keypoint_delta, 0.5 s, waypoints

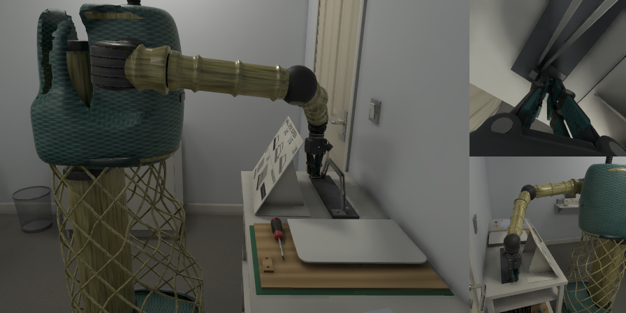R 349 538 1515, 0 100 -1, -94 -1 -33, 9. Base. Camera 568, 0 30 95, 100 -1 0

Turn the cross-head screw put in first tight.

R507501501492500487508501513 B500500500
